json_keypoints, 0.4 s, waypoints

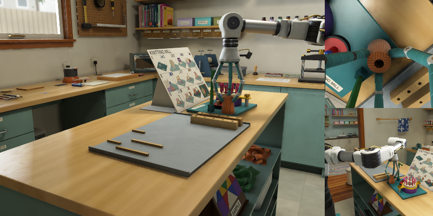R 498 -394 76, -1 0 -100, -9 100 1, 36, tips 0 -25 199, 21 12 199, -21 12 200. Camera 278 780 311, 39 -89 -23, -92 -40 -1
{"arm": {"points": [499.2, -394.9, 195.6, 500.9, -422.4, 75.5, 495.7, -366.3, 75.8], "thumb": [0.0, -24.8, 199.3], "index": [21.4, 12.4, 199.3], "middle": [-20.9, 12.0, 199.7]}}

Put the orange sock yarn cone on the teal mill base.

{"arm": {"points": [499.0, -395.4, 192.7, 500.8, -422.7, 72.6, 495.6, -367.0, 72.9], "thumb": [0.0, -25.7, 199.2], "index": [22.1, 12.6, 199.8], "middle": [-21.4, 11.7, 199.7]}}
